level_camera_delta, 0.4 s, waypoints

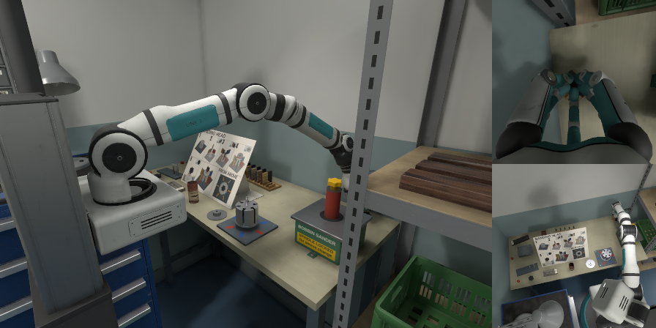R 433 476 874, 40 91 -13, -86 42 29, 14, tips 0 -15 146, 14 -5 147, 9 12 147, -9 12 147, -14 -4 146. Base. Camera 526, -1 33 95, 100 2 0

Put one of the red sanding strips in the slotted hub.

R501521500500500500501t500500500i500500500m500500500r500500500l500500500 B500500500
